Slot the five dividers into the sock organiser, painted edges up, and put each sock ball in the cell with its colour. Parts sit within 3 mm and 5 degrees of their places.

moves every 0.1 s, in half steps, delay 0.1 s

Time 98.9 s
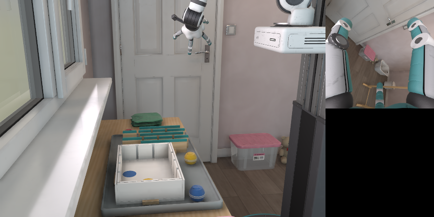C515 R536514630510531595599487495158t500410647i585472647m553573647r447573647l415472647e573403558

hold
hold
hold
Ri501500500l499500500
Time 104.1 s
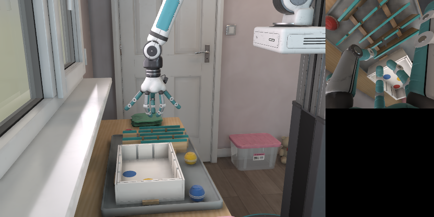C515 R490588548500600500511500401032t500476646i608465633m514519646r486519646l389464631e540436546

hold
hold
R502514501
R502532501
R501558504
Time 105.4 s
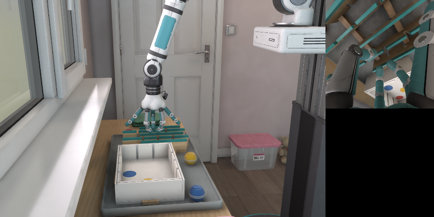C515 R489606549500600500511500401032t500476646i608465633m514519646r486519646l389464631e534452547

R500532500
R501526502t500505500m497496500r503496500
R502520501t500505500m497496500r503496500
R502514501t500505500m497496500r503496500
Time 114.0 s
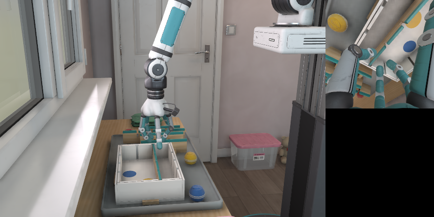C515 R492599511499600499403499526031t500476646i613463629m514519646r486519646l390465632e538446524

R502498570500538500500
R500498570500538500500
R500498570500538500500
R500498570500538500500
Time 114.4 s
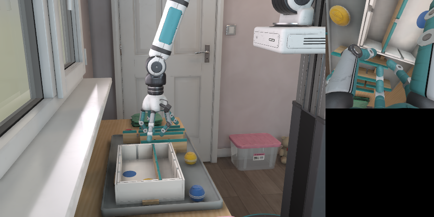C515 R492599526499600499415500553031t500476646i613463629m514519646r486519646l390465632e537445534

R500498570502536499500
R499498568502536499500
R499498568500538500500
R502498570500538500500
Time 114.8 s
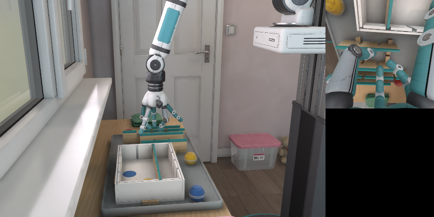C515 R492599541499600500433500574031t500476646i613463629m514519646r486519646l390465632e536445543

R502498570500538500500
R499500568500538500500
R499500568500536500500
R501502568502536499500
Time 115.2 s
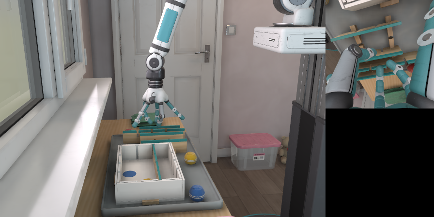C515 R491600556499600500458500591031t500476646i613463629m514519646r486519646l390465632e536445553

R501510566502538499500
R499520560500536500500
R500524539500528500500
R503522518500518500500
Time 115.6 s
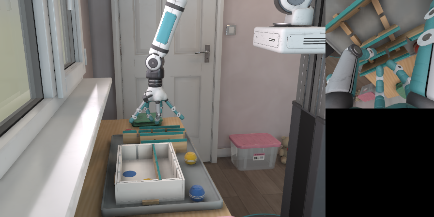C515 R491603570500600500484500599031t500476646i613463629m514519646r486519646l390465632e536450561

R501512504
hold
hold
hold
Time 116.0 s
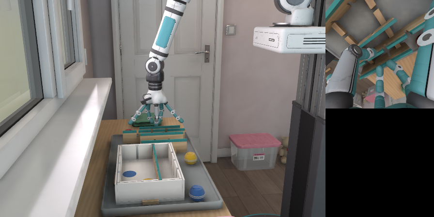C515 R491605571500600500489500599031t500476646i613463629m514519646r486519646l390465632e536451561

R502512499t500503500m498498500r501498500l497499497
R502526499t500504500m498496500r502497500
R502530499t500504500m498496500
R502528499t500504500m497496500r502497500
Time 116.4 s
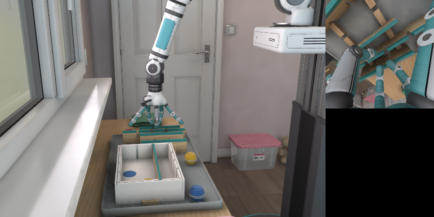C515 R491609571500600500489500599026t500479646i613463629m512517646r487517646l390465632e534456561

R502520499t500504500m497496500r502497500
R502514501t500504500m497496500r502497500
R501506502t500504500m497496500r503497500
R502504501t500504500m497496500r503496500
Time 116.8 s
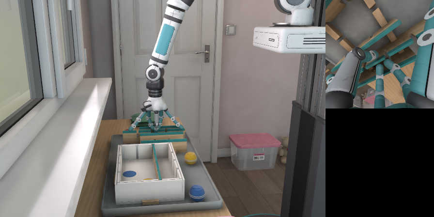C515 R491614571500600500489500599017t500483646i613463629m509513647r490514646l389464631e534459561

Rt500504500m497496500
Rt500505500m497496500r503496500
R502498499t500505500m497496500r503496500
R502500499t500505500m496495501r503496500
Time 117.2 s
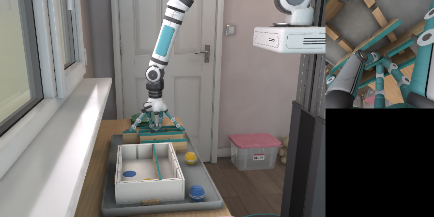C515 R491614571500600500489500599008t500488647i613463629m507509647r492511647l389464631e534459561

Rt500499500m499499499r503495500
R502502501t500499499r505494500
R502498501t500507496m494492495r505495496l498499498
R502490499t500519489i498501502m487484489r510487489l501500500
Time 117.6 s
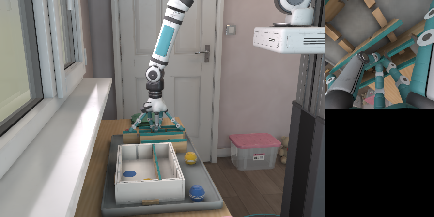C515 R491615571500600500489500599006t500488647i613463629m507508648r494507649l389464631e534459562

R502476499t500529480i495502505m482477481r515481480l503501503
R502462499t500530477i492503507m481475477r517478478l506502505
R501434498i493502506r517479479l506502505
R499412490500498500500t500528478i494502505l506502504
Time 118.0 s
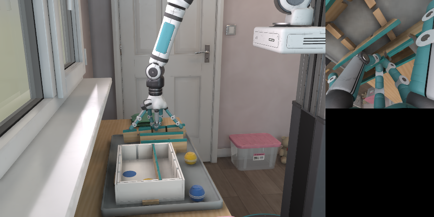C515 R491608570500600500489500599001t500491646i607465634m505507648r494507647l394466636e536452561

R494414470500488500500i494502504m482474477l505501504
R493434450499474498500
R493460440499466498500i497501502l505501503
R492482436500464500500i495502503r517479480l503501502
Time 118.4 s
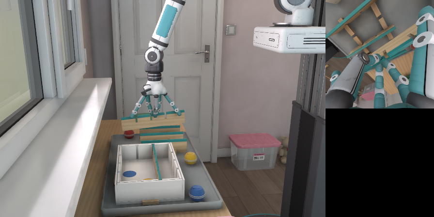C515 R490592562500600500476500597001t500491646i600468640m505506648r494507647l399467639e539440554

R492494436500462500500i494502504
R492498436498462501500l502501501
R492498438498462501500
R492498438498462501500
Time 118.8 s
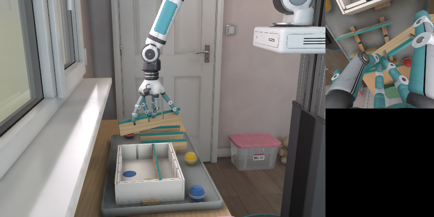C515 R487591548500600500449500586001t500491646i595469643m505506648r494507647l403468642e538440545

R492498438498462501500m481474476r517480480l503501501
R492498438500462500500
R492498436500462500500l503501502
R492498436498462501500l504501502
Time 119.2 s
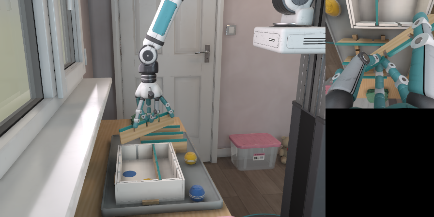C515 R485591534500600500426500568001t500491646i594470643m505506648r494507647l407470643e538441537

R490498439499462502500
R492498438499462502500r516480481l502501501
R492498438498462501500l501501500
R492496438498462501500
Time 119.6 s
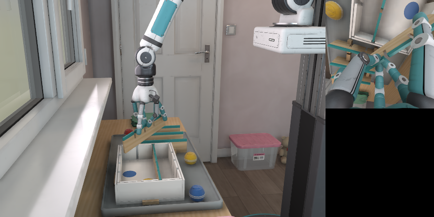C515 R483591519499600499410500543001t500491646i594470643m505506648r494507647l410471645e538443528

R492498438500462500500
R492498436500462500500
R492498438498462501500t499528479m481473475
R492498438498462501500
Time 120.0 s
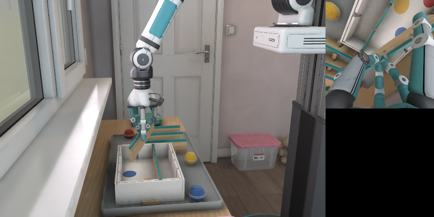C515 R481591505500600499401500515001t500491646i594470643m505506648r494507647l411471645e539446521

R490500432500466500500
R490504430500470500500
R495512448498482501500
R496516470499494502500
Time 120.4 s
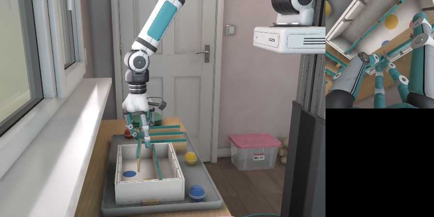C515 R478592490500600499400500491001t500491646i594470643m505506648r494507647l410471645e539451513

R499510490
Rt499528479r517481482l501500500
hold
R502498501
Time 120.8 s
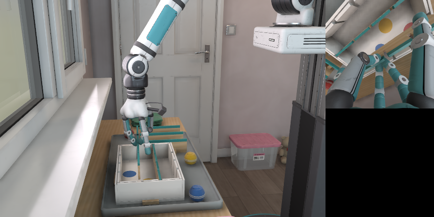C515 R478595488500600499401499490001t500491646i594470643m505506648r494507647l411471645e539453512

Rt499528479m481472474
R501498502496498499500
R499498504494498500500
R501498504492500502500
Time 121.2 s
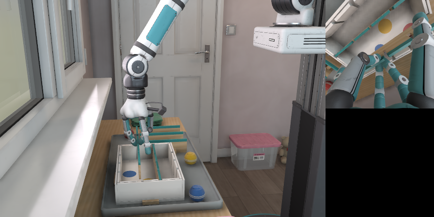C515 R477595488500600497401500489001t500491646i594470643m505506648r494507647l412471645e539453513

R501496502492500502500
Rt499528479m481472473
Rt499528479
Rt499528479r516482482
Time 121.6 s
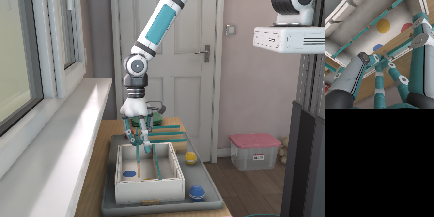C515 R477595488499600493401498489001t500491646i594470643m505506648r494507647l412471645e538453514

Rt499527479
R503498503t499527479m480472473
R503502503498500501500t499527479
R503506503t499527479
R503510503498500499500t499527479
R502510501t498527479m480471472r516482483
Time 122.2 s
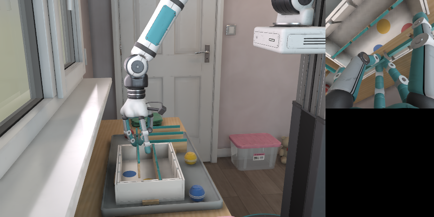C515 R477596488499600492401498489001t500491646i594470643m505506648r494507647l412471645e538454514

R502510501t498527479
R502512501t498527479
R502516501t498527479
R501520502t498527479
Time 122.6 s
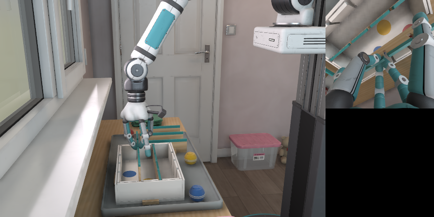C515 R478599488500600492401499489001t500491646i594470643m505506648r494507647l412471645e537457514

R501520502t498527479
R503518503t498527479
R503516503t498527479
R502514501t498527479m480471471r516483483
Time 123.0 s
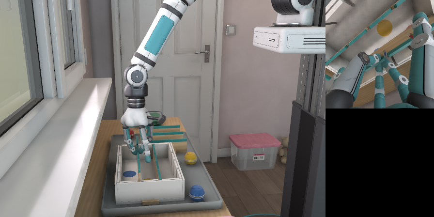C515 R478604488500600492401499489001t500491646i594470643m505506648r494507647l412471645e536461514

R502518501t498527479
R502520501t498527479
R502522501t498527480
R502520501t498527480r516483484
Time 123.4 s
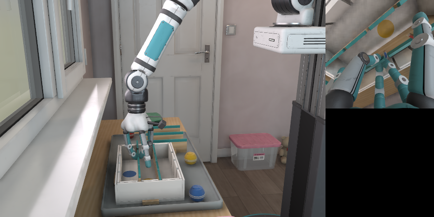C515 R478609488500600492401499489001t500491646i594470643m505506648r494507647l412471645e536465514

R502516501t498527480
R502512501t498527480
R502506501t498527480
Rt498527480
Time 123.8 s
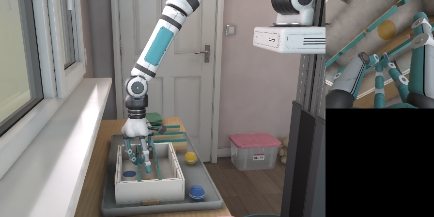C515 R478612488500600492401499489001t500491646i594470643m505506648r494507647l412471645e535468514

Rt498527480
Rt498527480m480470470
Rt498521486m484476479r513487489
Rt499508496m494491494r504495497
R502498501t500499500m500500499r500501500
Rm500501500
Rt500499499m500500499r500500499
Rm500500499r500500499
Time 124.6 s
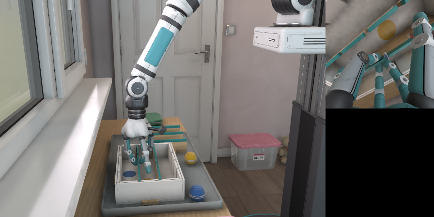C515 R478612488500600492401499489006t500489647i594470643m506509648r492509648l412471645e535468514

R502496501t500497499i502499499m502502499r499502499l497499499
R503492503t500493499i508497495m505507498r497505499l490497495
R501488502t500490500i512496491m507510497r496507499l487496493
R501478502t500489501i511496491m508511499r494509500l487496492
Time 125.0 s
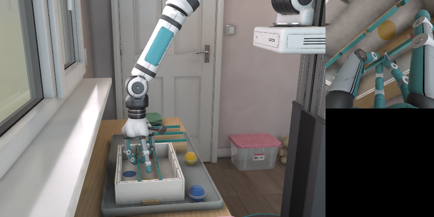C515 R478611488500600492401499489017t500483646i601467639m509513646r490512646l404469641e535467514

R503466503500498500500t500493501i506498495m505507501l488496492
R508450514501492502500i506498495l490496493
R513442527501484502500m500500501r499502500l492497494
R516456539500474500500r500501500l494498495
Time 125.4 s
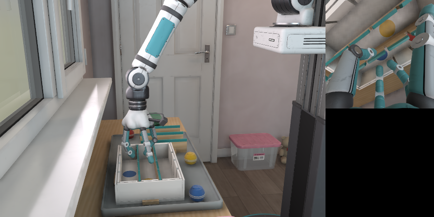C515 R479602491499600492402498483032t500476647i605466636m514520647r486519647l390464632e537457515

R520480544502466499500
R522494544502462501500i504499497
R520496544502462501500
R520498544502462501500i504499497
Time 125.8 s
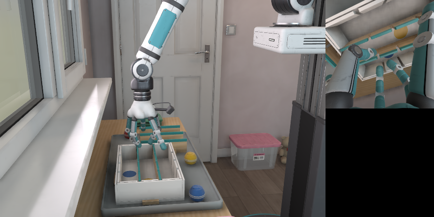C515 R483599500501600493410498456032t500476647i608465634m514519647r486519646l387463630e537451520

R520498546502462501500i504499496
R522498546502464501500i504499496
R522498544502464501500
R520498544502462501500
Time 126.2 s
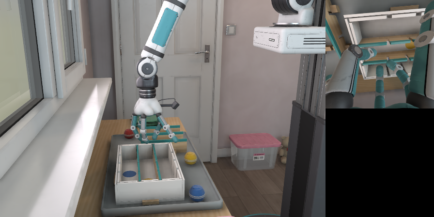C515 R487599510501600495426497433032t500476647i609465633m514519647r486519646l387463629e537448525

R520498544501462502500
R522498546501464502500
R522498546502464501500
R520498544502462501500
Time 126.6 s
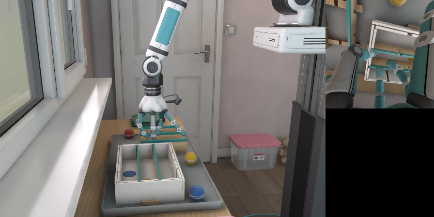C515 R491599520501600496448497415032t500476647i609465633m514519647r486519646l387463629e537446530

R522498544502462499500
R522498546502464501500
R520500544502464501500
R520502544502462501500
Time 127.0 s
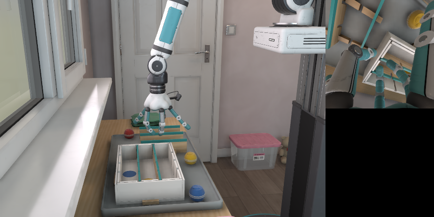C515 R496600529501600498474498403032t500476647i609465633m514519647r486519646l387463629e537444535

R520506544502462501500
R519512542502464501500
R517518535501466502500
R512520522501474502500
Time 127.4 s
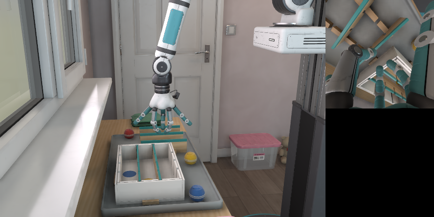C515 R499602538500600499502499400032t500476647i609465633m514519647r486519646l387463629e536445540

R507518511502482499500
R503510503
R502502501500498500500
hold
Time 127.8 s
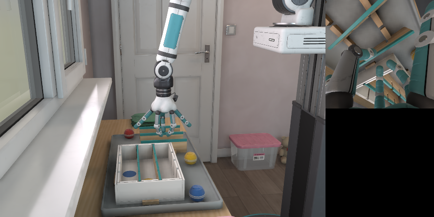C515 R500605539501600500511500401032t500476647i609465633m514519647r486519646l387463629e535447540

hold
R499510502t500502500m499498500r501499500
R499524502t500505500m497496500r503496500
R501530502t500505500m497495500
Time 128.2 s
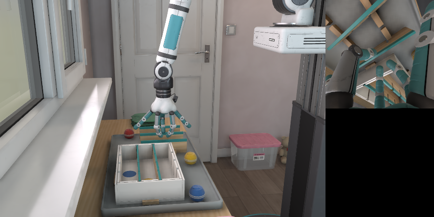C515 R500608539501600500511500401029t500478647i609465633m513518647r487518647l387463629e534449540

R501528502t500505500m497495500r503496500
R502520501t500505500m497495500r503496500
R502512501t500505500m496495500r503496500
R502508501t500505500m496495500r503496500
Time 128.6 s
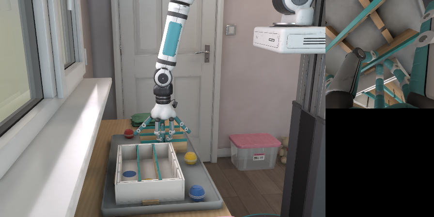C515 R500613539501600500511500401016t500484647i609465633m510513647r490514647l387463629e533454540

Rt500505500m496495499r503496500
R501500502t500505500m496495499r503496500
Rt500505500m496495500r503495500
Rm497497501r504495500
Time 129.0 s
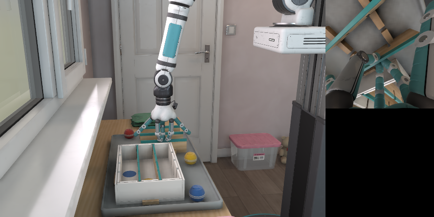C515 R500614539500600500511500401006t500489647i609465633m506508648r492510648l387463629e533455540

R502500501t500500499m500500499r505494500
R502502501t500503499m497496498r505494501
Rt500514492i502499498m491488491r508490491l501500501
R502498501t500525484i499500500m485480484r514482482l504501504
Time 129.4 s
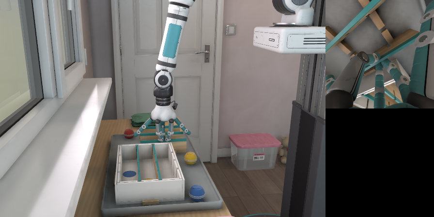C515 R500614539500600500511500401004t500490648i609465633m506507648r494507651l387463629e533455540

R502492501t500531476i496501503m481475477r518476474l507502506
R501480502i495502504r517477476l507502506
R501466502i496501503m481474479r517477478l506502505
R502440499i498501501l506502505
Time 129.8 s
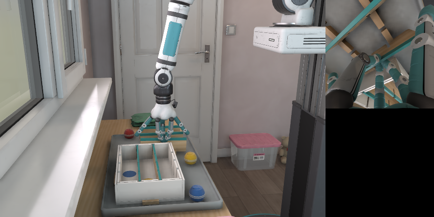C515 R500610539500600500511500401001t500492647i601467639m505507648r494507647l394466636e534451540

R500420494i499500500l506502505
R491414473
R481424451m481473477r517478479
R471452429499500498500
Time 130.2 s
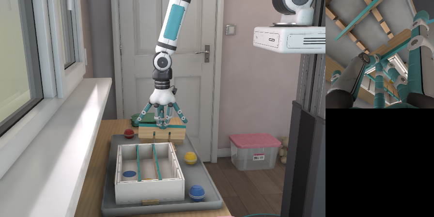C515 R497593533500600500511500401001t500491647i596469643m505507649r494507647l400467640e540438537

R465478412
R463494406499500498500
R463498406498500499500i504499497m481473475r517479480
R465502412498500499500
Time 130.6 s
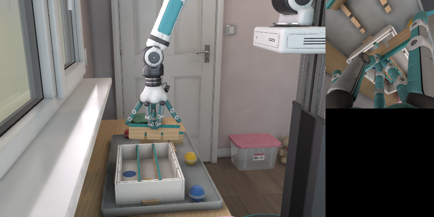C515 R489591513502600500510500401001t500491647i595469643m504507649r494507647l400467640e540441525

R470506423
R480512447
R491516473
R498512492
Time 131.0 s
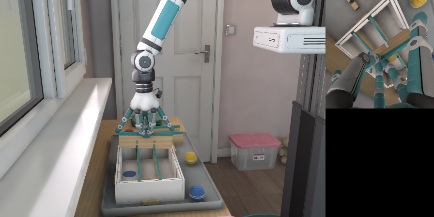C515 R484594500503600500511499401001t500491647i595469643m504507649r494507647l400467640e539447518

R500502500498500501500m481472474r517479481
hold
hold
Ri506498496l494498495
hold
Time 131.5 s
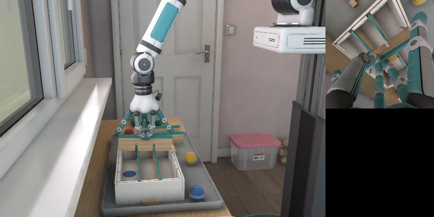C515 R484594500502600499511499401001t500491647i595469643m504507649r494507648l400467640e539448518

Ri506498496
Ri506498496l495498495
Ri506498495l494498494
Ri506498495l494498494
